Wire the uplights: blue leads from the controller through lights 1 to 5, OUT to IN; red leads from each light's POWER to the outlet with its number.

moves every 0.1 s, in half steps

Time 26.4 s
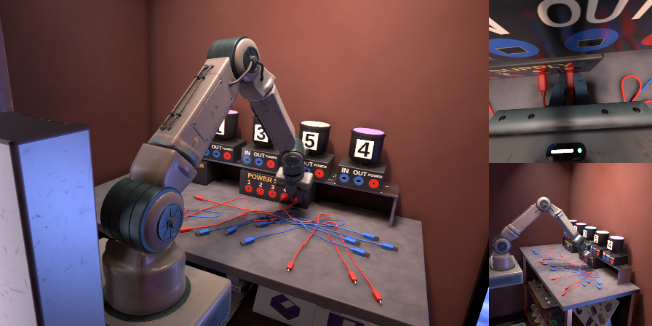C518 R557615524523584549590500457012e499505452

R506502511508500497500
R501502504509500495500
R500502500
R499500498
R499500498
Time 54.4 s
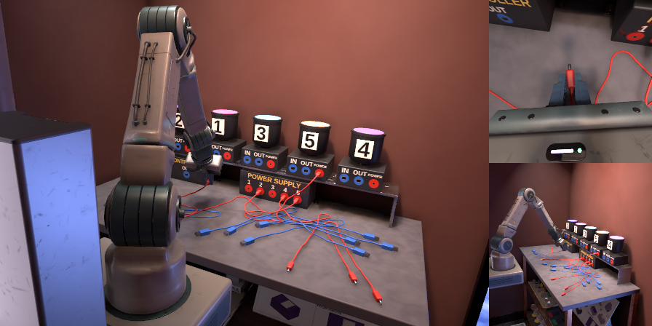C518 R484607532513582556597500478012e462491446

R616506462500534500500
R610518475500528500500
R597532492500522500500e521526535
R569542513499514498500e513538548
R537544527499508498500e509540548
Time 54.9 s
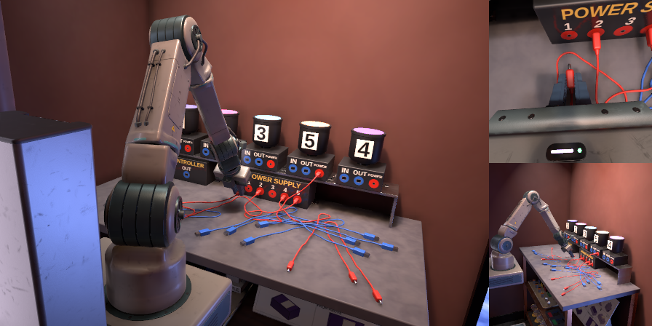C518 R508615530524582552591500458012e467496452

R516528520e502526529
Re499510509
hold
hold
R506496517
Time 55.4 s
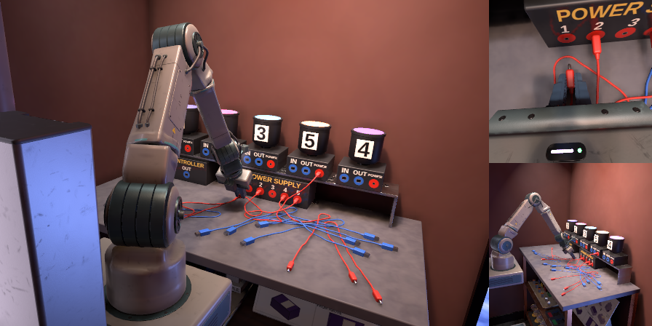C518 R510617532525582552590500457012e467499456

R512492532
R516494537
R514498533
R512500528
R510500522
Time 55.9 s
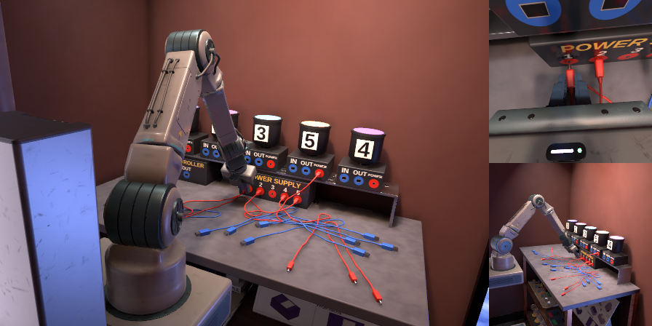C518 R513616540525582552590500457012e474502458

R508498516
R505500513
R504500511
hold
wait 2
R505500513
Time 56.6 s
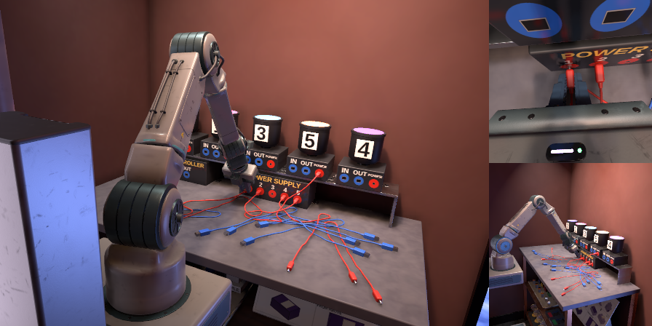C518 R514616542525582551590500457012e477503458

R507500519504498501500
R510500522506498500500
R508502521506500498500
R507502519502500499500
R507500519496498501500
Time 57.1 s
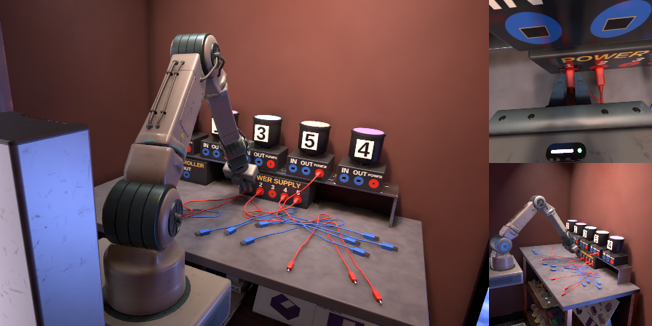C518 R514616543525582552590500457012e478503459

R507498519
hold
hold
R504500511506500498500
R499500504
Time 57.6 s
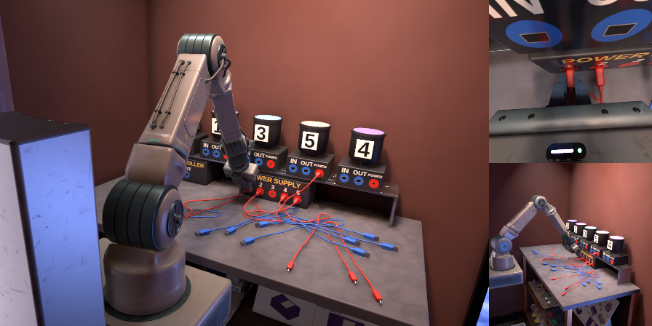C518 R514616543524583550590500457012e480503458

R498500501506500498500
R499500498
R499500496
R497500497
hold
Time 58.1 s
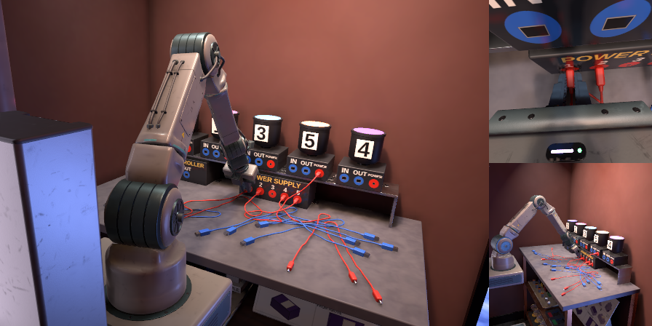C518 R514616543525582552590500457012e477503459

hold
R497500497498500501518
hold
hold
R497500497
